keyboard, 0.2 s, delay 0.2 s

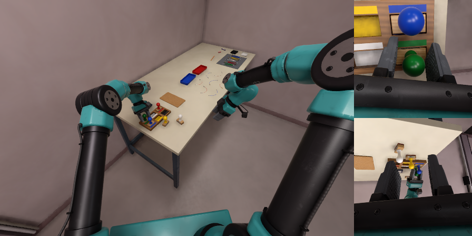R 215 522 534, -48 87 8, -15 0 -99, 43. L -209 655 635, 33 87 -38, -74 -1 -67, 43. Camera 703, 0 72 70, 100 0 0

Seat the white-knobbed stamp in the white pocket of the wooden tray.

L> r13
